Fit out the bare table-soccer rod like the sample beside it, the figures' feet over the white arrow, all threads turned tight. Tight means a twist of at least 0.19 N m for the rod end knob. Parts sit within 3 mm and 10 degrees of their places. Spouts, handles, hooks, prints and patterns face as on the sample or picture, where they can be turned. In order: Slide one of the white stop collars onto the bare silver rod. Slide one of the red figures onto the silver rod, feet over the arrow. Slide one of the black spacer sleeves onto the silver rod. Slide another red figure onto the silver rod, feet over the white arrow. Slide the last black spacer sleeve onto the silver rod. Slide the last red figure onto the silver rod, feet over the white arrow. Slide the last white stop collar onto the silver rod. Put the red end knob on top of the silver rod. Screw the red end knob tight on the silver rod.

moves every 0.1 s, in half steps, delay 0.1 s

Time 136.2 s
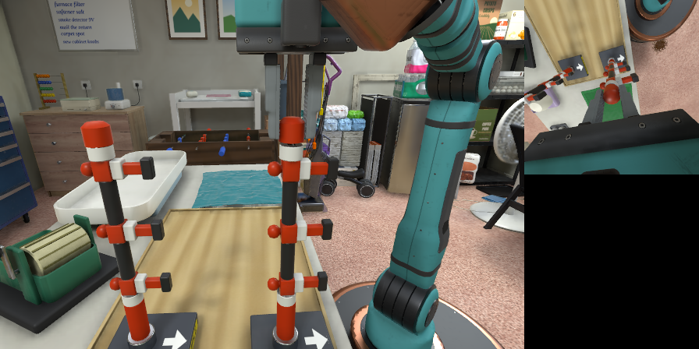C520 R508517325500600500599500489027

R502502500500554500500
R502502500500556500500
R504502501498580500500
R504502501498608500500
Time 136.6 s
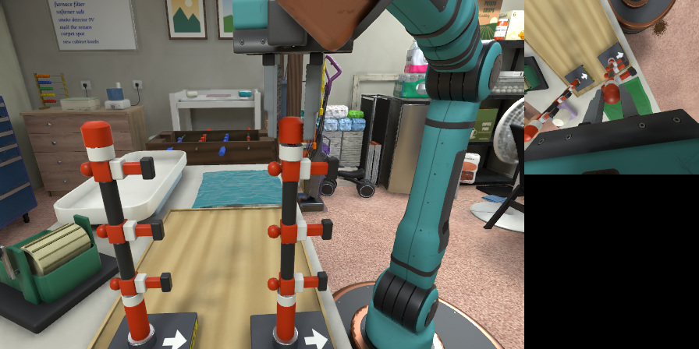C520 R508517325500600500594500465027

R504502501500632500500
R504502499500646500500
R504502499500650500500
R504502499498648500500
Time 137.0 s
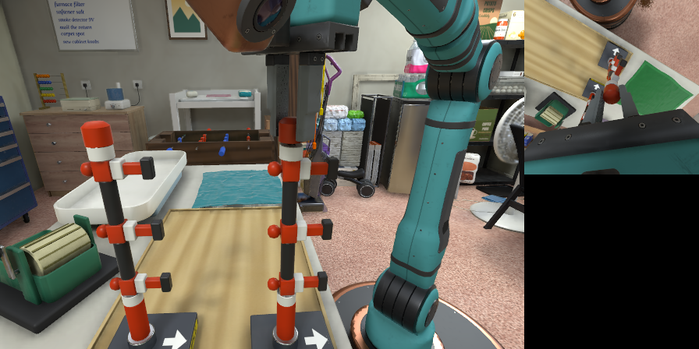C520 R509517325500600500553500415027

R504502499498622500500
R504502501500594500500
R504502501500570500500
R504502501500558500500
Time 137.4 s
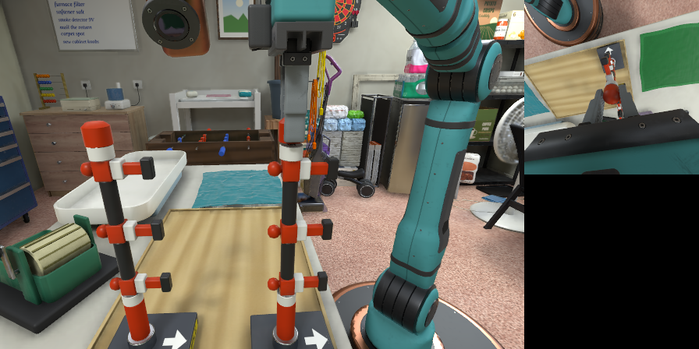C520 R509517325500600500489500401027

R504502499500554500500
R504502499500556500500
R504502499498580500500
R502502498498608500500
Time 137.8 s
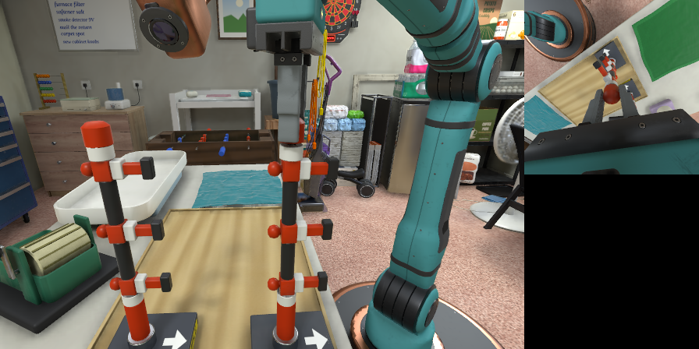C520 R509517325500600500460500408027

R502502498498634500500
R502502498500640500500
R502502498500622500500
R502502498500594500500
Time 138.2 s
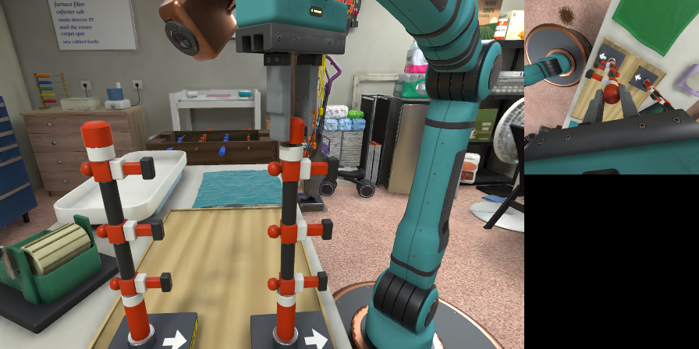C520 R509517325500600500415500447027

R502502498500570500500
R502502498500558500500
R502502498500554502500
R502502498500556502500
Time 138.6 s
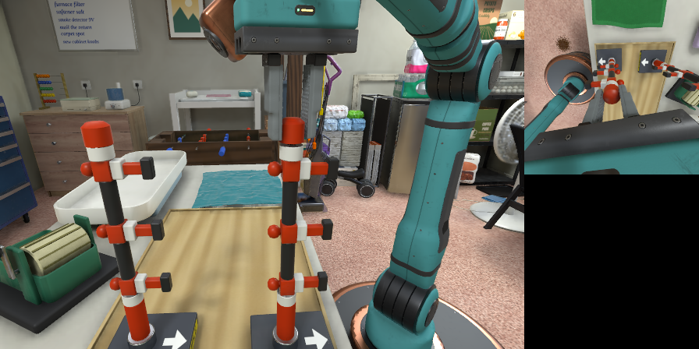C520 R509517325500600500401500486027

R502502500500576502500
R502502500500592500500
R502502500500584500500
R502502498500562500500
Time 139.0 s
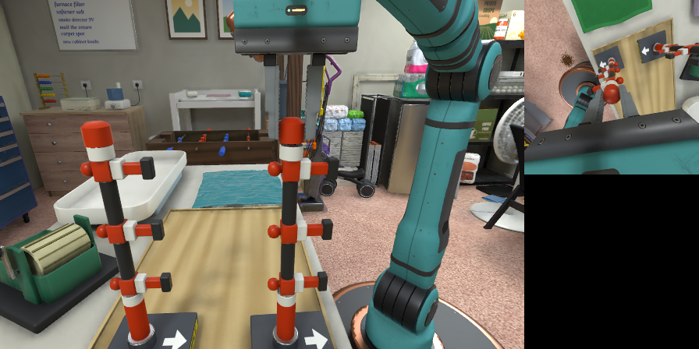C520 R508517325500600500402500521027

R502502498500538502500
R502502498500524502500
R502502498500518500500
R502502498500516500500
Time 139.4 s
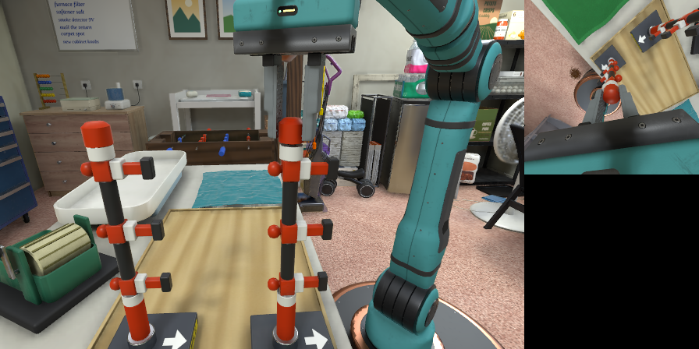C520 R508517325500600500409500542027

hold
hold
hold
hold
